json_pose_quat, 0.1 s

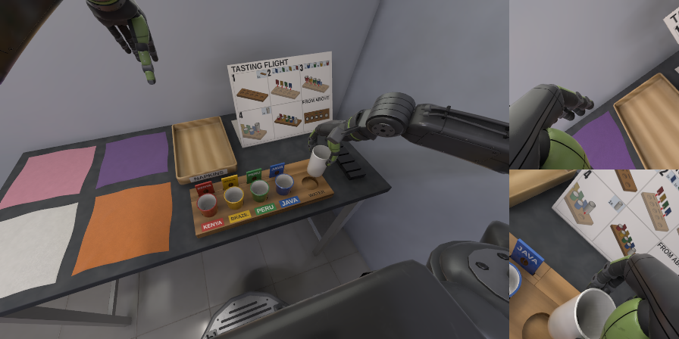R 416 -334 142, 0 0 -100, 99 13 0, 50, tips 14 13 124, 23 78 125, 6 78 125, -10 43 56, -22 42 51. L 588 51 372, 0 0 -100, -100 0 0, 96, tips 15 12 123, 21 -106 124, 4 -106 125, -13 -107 122, -28 -104 102. Base. Head -18 50. Camera 96 -26 551, 61 -20 -77, -31 -95 0
{"right": {"position": [0.416, -0.334, 0.142], "rotation": [0.002, 0.658, 0.753, 0.000], "gripper": 0.050, "thumb": [0.014, 0.013, 0.124], "index": [0.023, 0.078, 0.125], "middle": [0.006, 0.078, 0.125], "ring": [-0.010, 0.043, 0.056], "little": [-0.022, 0.042, 0.051]}, "left": {"position": [0.588, 0.051, 0.372], "rotation": [0.000, -0.707, 0.707, 0.001], "gripper": 0.096, "thumb": [0.015, 0.012, 0.123], "index": [0.021, -0.106, 0.124], "middle": [0.004, -0.106, 0.125], "ring": [-0.013, -0.107, 0.122], "little": [-0.028, -0.104, 0.102]}, "base": [0.000, 0.000, 0.000], "head": [-0.314, 0.871]}

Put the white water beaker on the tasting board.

{"right": {"position": [0.404, -0.322, 0.135], "rotation": [-0.001, 0.658, 0.753, 0.000], "gripper": 0.035, "thumb": [0.014, 0.028, 0.122], "index": [0.023, 0.071, 0.124], "middle": [0.006, 0.070, 0.123], "ring": [-0.010, 0.042, 0.056], "little": [-0.021, 0.041, 0.051]}}
